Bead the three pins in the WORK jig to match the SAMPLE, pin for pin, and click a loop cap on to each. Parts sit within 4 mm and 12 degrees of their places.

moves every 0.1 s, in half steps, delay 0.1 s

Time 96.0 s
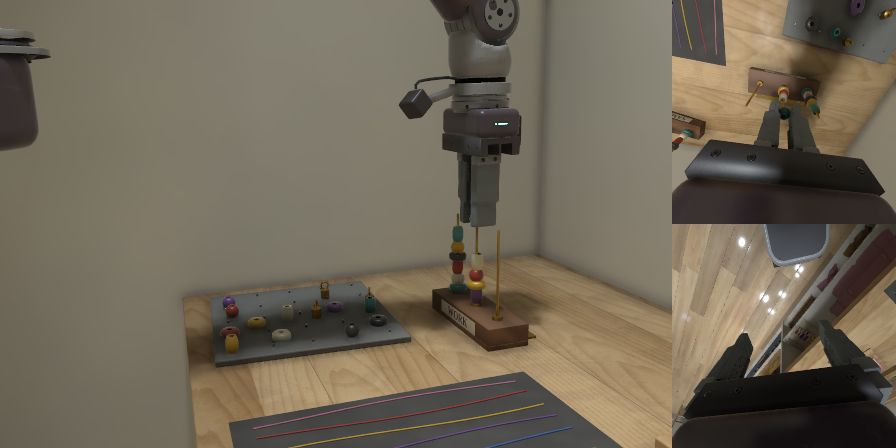C512 R444520282500600500548500588094e415400290 L543540429500600500473500596017e494437410

hold
L498518500
L498538500
L496538499
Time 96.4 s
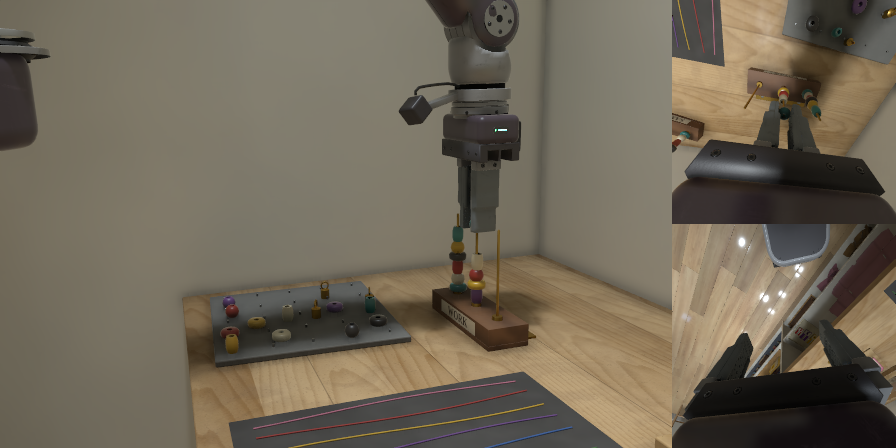C512 R444520282500600500548500588094e415400290 L543543429500600500473500596017e494438410

L498524500498502500508
L496510499
hold
hold
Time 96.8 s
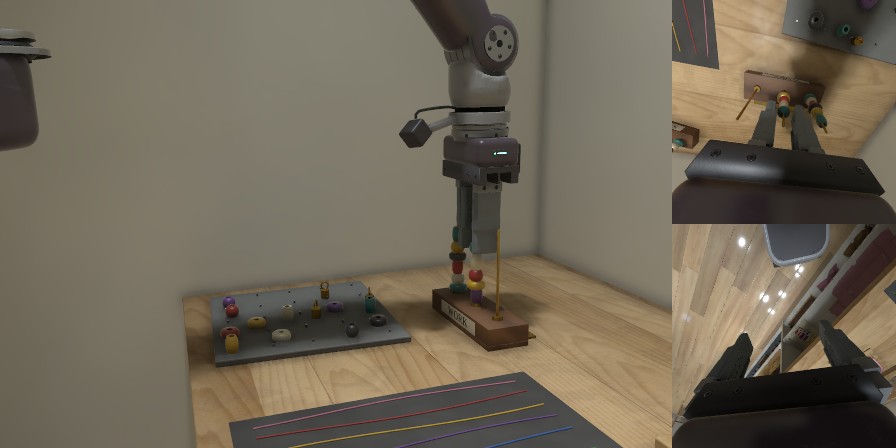C512 R445520282500600500548500588094e415400290 L543548429500600500474500596025e495443411

hold
hold
L498484500500500500505
L498468500
L498452500
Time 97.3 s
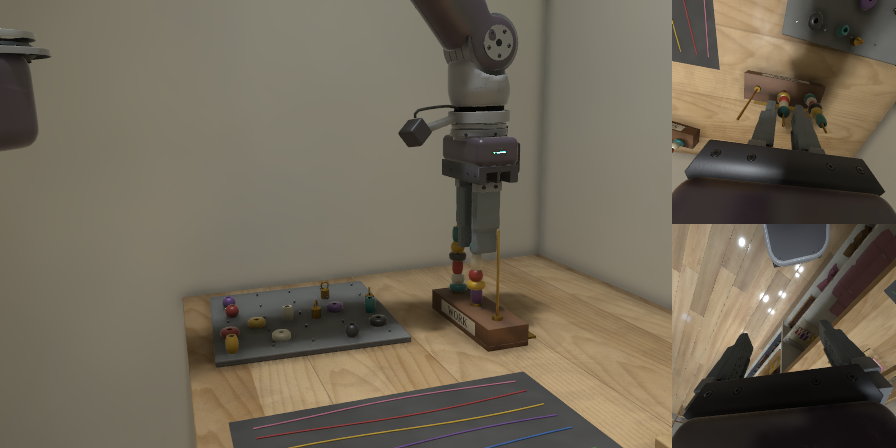C512 R445520282500600500548500588094e415400290 L543547429500600500474500596028e495443411

L494444499
L488440499
L478448499500496500500
L468482498500484500500
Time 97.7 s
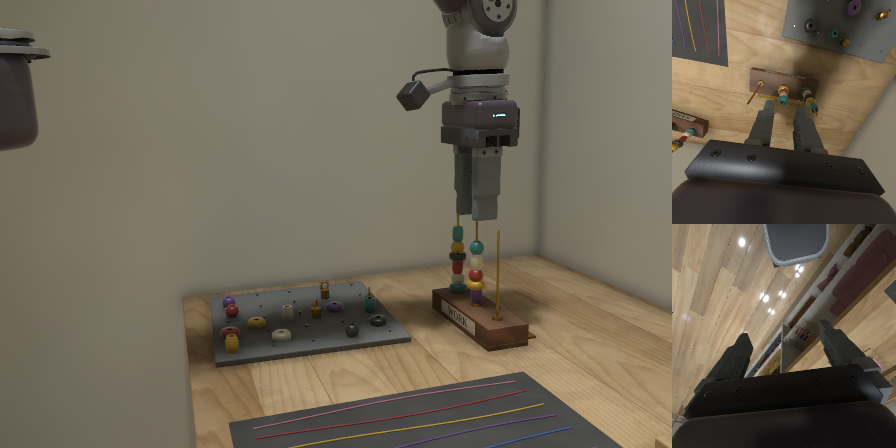C512 R444520282500600500548500588094e415400290 L543536429500600500474500596030e493434410

L457520498500470500500
L453542499500464500500
L455546499502462500500
L455546499501462502500
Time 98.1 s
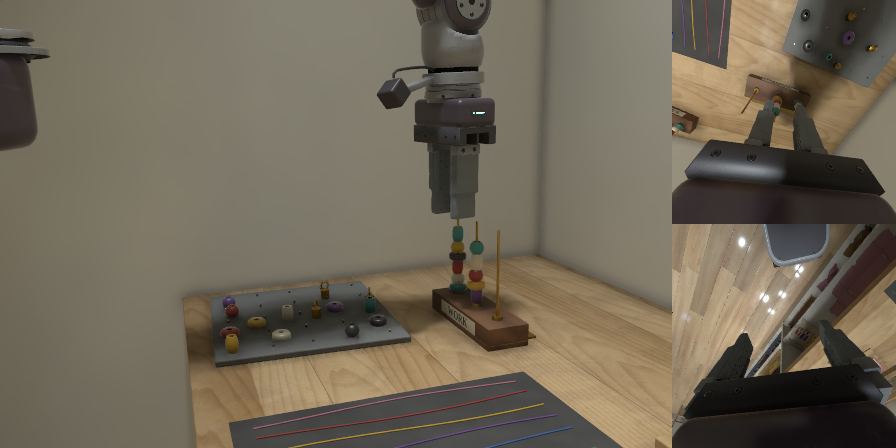C512 R444520282500600500548500588094e415400290 L535538428501600500457500590030e490431410

L457544498500464500500
L457544498500464500500
Re498500500 L457546498500464500500e505516514
L457546499500464500500
